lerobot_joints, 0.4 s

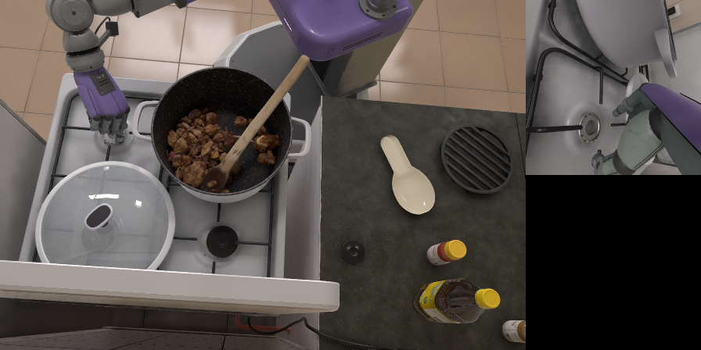R joints -9 94 62 39 -80 -113, 618 202 19, 43 11 -90, -35 94 -5, 38, tips 15 8 122, 15 86 123, 6 36 86, -8 31 78, -18 32 70. Torso joints 442. Camera 546 645 825, -20 -25 -95, -90 44 7
{"j1.pos": -8.6, "j2.pos": 94.4, "j3.pos": 61.5, "j4.pos": 39.1, "j5.pos": -80.4, "j6.pos": -113.2, "grip.pos": 40, "thumb_x.pos": 14.8, "thumb_y.pos": 8.4, "thumb_z.pos": 122.4, "index_x.pos": 15.2, "index_y.pos": 85.9, "index_z.pos": 122.7, "middle_x.pos": 6.2, "middle_y.pos": 36.1, "middle_z.pos": 86.4, "ring_x.pos": -8.5, "ring_y.pos": 31.5, "ring_z.pos": 78.1, "little_x.pos": -18.1, "little_y.pos": 32.2, "little_z.pos": 69.9, "t1.pos": 441.8}

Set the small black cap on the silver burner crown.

{"j1.pos": -5.5, "j2.pos": 97.8, "j3.pos": 81.9, "j4.pos": 41.7, "j5.pos": -85.0, "j6.pos": -112.5, "grip.pos": 40, "thumb_x.pos": 15.0, "thumb_y.pos": 8.1, "thumb_z.pos": 122.4, "index_x.pos": 15.1, "index_y.pos": 86.0, "index_z.pos": 123.0, "middle_x.pos": 5.9, "middle_y.pos": 35.9, "middle_z.pos": 86.0, "ring_x.pos": -8.5, "ring_y.pos": 31.1, "ring_z.pos": 77.4, "little_x.pos": -17.6, "little_y.pos": 32.3, "little_z.pos": 70.1, "t1.pos": 441.8}
